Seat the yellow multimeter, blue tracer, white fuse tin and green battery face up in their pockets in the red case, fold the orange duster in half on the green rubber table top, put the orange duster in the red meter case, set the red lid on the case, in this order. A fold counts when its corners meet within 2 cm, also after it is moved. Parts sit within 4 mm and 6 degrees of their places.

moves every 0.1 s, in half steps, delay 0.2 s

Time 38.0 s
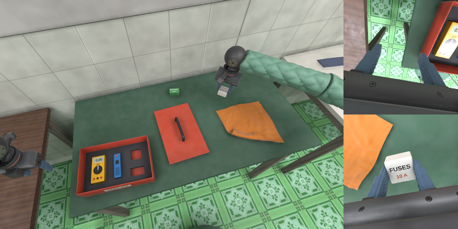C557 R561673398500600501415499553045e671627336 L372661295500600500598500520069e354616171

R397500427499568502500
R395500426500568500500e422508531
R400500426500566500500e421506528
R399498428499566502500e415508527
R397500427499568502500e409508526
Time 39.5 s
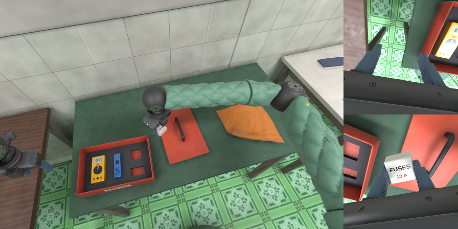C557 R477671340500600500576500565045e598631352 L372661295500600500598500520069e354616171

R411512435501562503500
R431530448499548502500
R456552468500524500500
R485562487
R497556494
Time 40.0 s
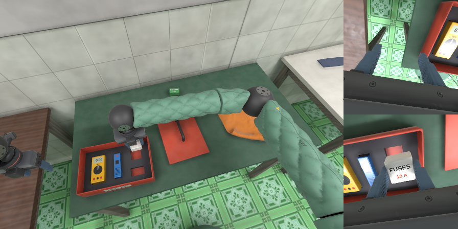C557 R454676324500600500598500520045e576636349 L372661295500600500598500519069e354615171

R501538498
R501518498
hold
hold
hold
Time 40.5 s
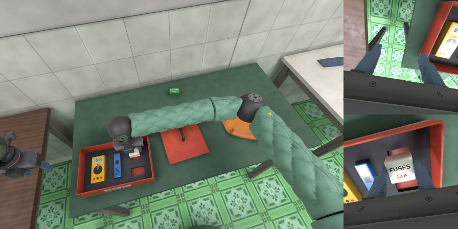C557 R452686323500600500598500520045e575641348 L372661295500600500598500520069e354615171

R503512499
R503526499
R503534499e501512498
R503528499
R501524498
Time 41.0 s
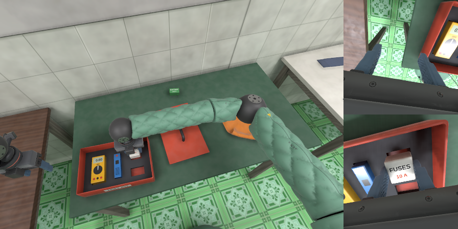C557 R452691323500600500598500520045e575642347 L372661295500600500598500520069e354615171

R502524497
hold
R503504499
hold
hold
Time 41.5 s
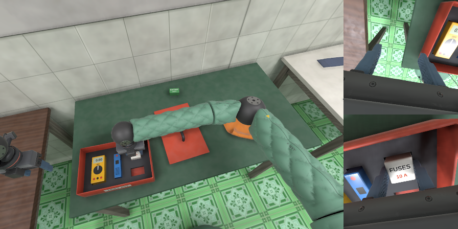C557 R452695323500600500598500520045e576645347 L372661295500600500598500520069e354616171

R503500499499502502512
hold
R503500499500500500500
R501498498
R501494498
R503474499
R504448505
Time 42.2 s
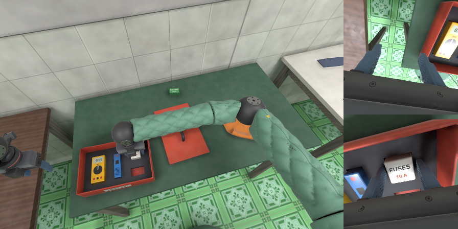C557 R452695323500600500598500520057e576645347 L372661295500600500598500520069e354616171

R513420521
R523408544
R541426577500502500500e542456515
R554456603500506500500e558468515
R560484616500506500500e566482513
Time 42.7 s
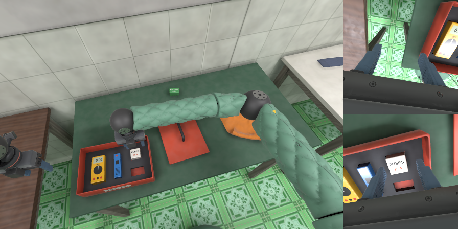C557 R457677332500600500598500519057e581635350 L372661295500600500598500519069e354615171

R561494618500506500500
R561498618
R561500618500504500500
R562500621500506500500
R560500620502506501500e540494502
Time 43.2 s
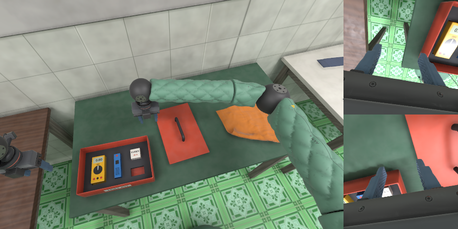C557 R472675363500600499599500515057e597633352 L372661295500600500598500520069e354616171

R561500618502506501500e533488503
R562498617
R563498619501504498500
R560498620503506499500
R556500611502506501500
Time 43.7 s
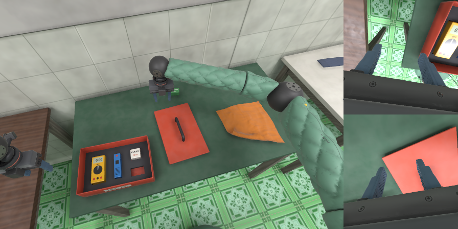C557 R488675394500600499599500510057e606631353 L372661295500600500598500520069e354616171

R553500600502504501500e502488501
R541498577
R529496554501502498500
R514500524500502500500
hold
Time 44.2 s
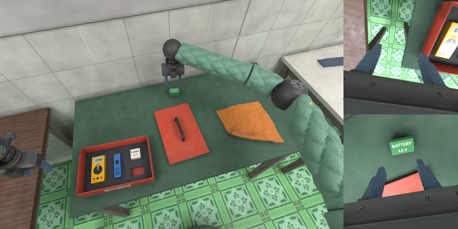C557 R499675417500600500600500507057e607628353 L372661295500600500598500520069e354616171

R503500499
hold
R503504499500500500527
R503518499500502500500
R502538501
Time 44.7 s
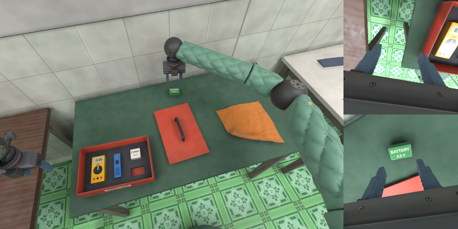C557 R500675418500600500600500506057e607628353 L372661295500600500598500520069e354616171

R501556503502504501500
R501564505503504499500
R503562502
R503554499500502500500e490524497
R503542499e489518498
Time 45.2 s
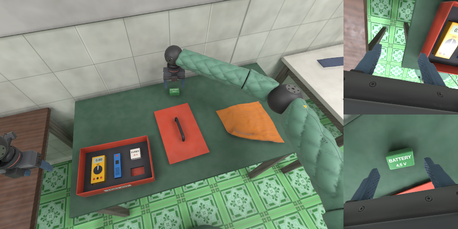C557 R500689420500600500600500504084e606636352 L372661295500600500598500520069e354616171

R501534498e489514498
R501522498e492514498
hold
R503498499
hold
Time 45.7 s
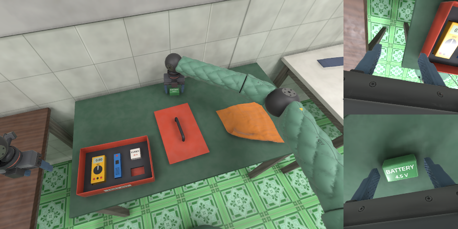C557 R500697420500600500600500503084e606639352 L372661295500600500598500520069e354616171

R501500498500500500460
R501500498500500500460
R503498499500500500460
R503498499500500500460
R503498499500500500460
R501500498500500500490
R501494498500500500490
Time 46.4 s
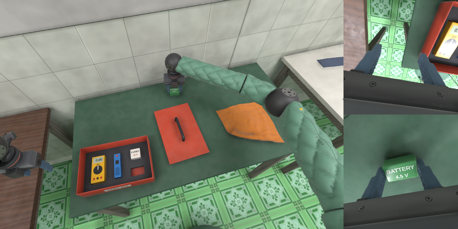C557 R500697420500600500600500503057e606639352 L372661295500600500598500520069e354616171

R502476497500500500490
R501450494
R495420481
R490404462e501456505
R478406434500498500500e508460502
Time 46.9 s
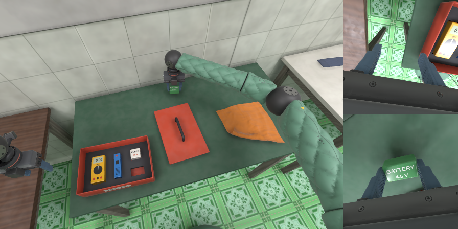C557 R499688418500600500600500503057e607635352 L372661295500600500598500520069e354616171

R470428409500496500500e506474501
R462458390499494502500e502490501
R458478381
R455494374498494499500
R456500375498494499500
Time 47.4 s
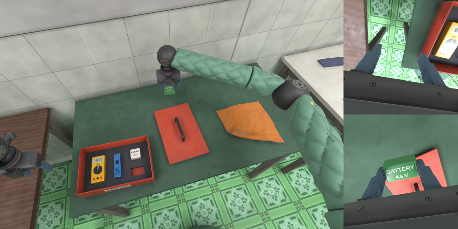C557 R491672395500600501600500506057e609628353 L372661295500600500598500520069e354616171

R456502373500494500500e475510499
R456500375499496502500e470508499
R457498378499494502500e466506499
R456500373498494499500
R457500374498494499500
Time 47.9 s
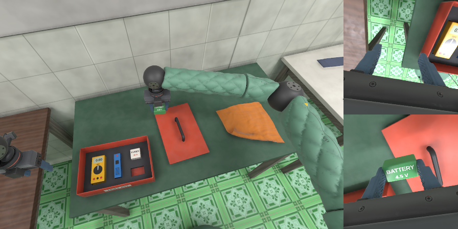C557 R479672364500600501599500511057e604631353 L372661295500600500598500520069e354616171

R457500378500496500500
R456500375499496502500
R455500374499494502500e435506492
R459500379500494500500
R458500376500494500500
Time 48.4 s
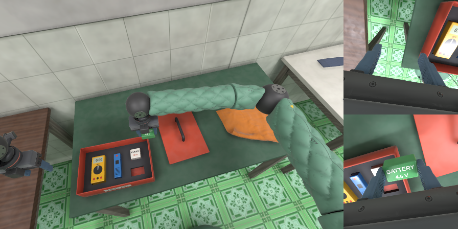C557 R467672332500600501599500515057e590633351 L372661295500600500598500520069e354616171

R460506385
R466518399498496499500
R478542430
R489562463e478532490
R496564486499500502500
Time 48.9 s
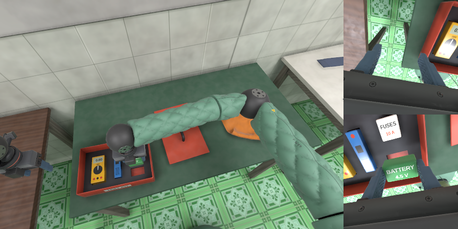C557 R457676305501600500598499519057e574637348 L372661295500600500598500519069e354616171

R500548496
R503528499
hold
hold
hold
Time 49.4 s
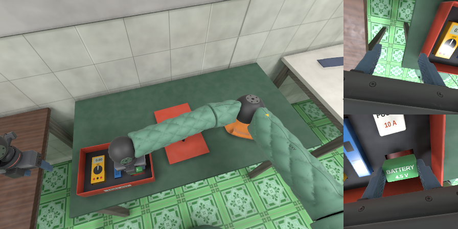C557 R456687304500600500598500520057e574642347 L372661295500600500598500520069e354615171

R503510499
R503524499
R501530498
R501526498
R503524499
R503522499
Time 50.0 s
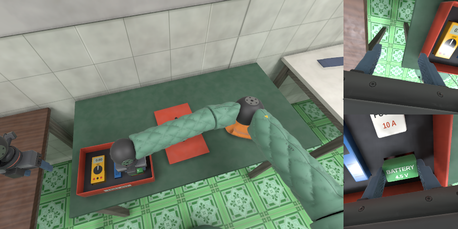C557 R456692304500600500598500519057e574645347 L372661295500600500598500520069e354615171

hold
R501504498
hold
hold
R503500499502500501512
hold
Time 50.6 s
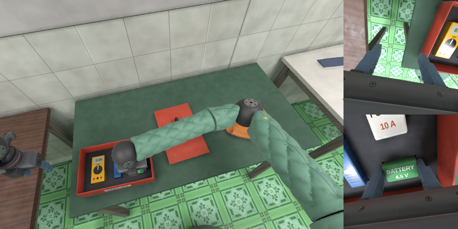C557 R456695304500600500598500519057e574647346 L372661295500600500598500520069e354615171

hold
hold
R503486499 L515498502500496500500
R503462499 L536500509500492500500
R514434504500498500500 L563502518500486500500
R533410510500496500500e526452515 L592504525500480500500
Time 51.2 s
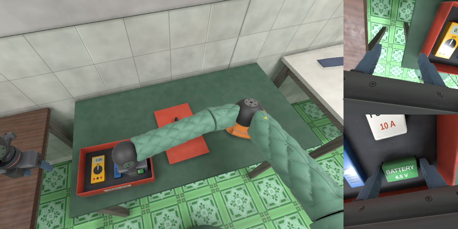C557 R456694304500600501598500519069e574645347 L374661296500600500598500521069e354615173

R563412523500488500500e557448521 L613504533500474500500
R594436533500478500500e593462524 L622502536500472500500
R617468542498470499500e618484520 L623504534500472500500
R624484546498466499500e626490513 L625504535500472500500
R628494546500466500500 L627506536500470500500e506478598
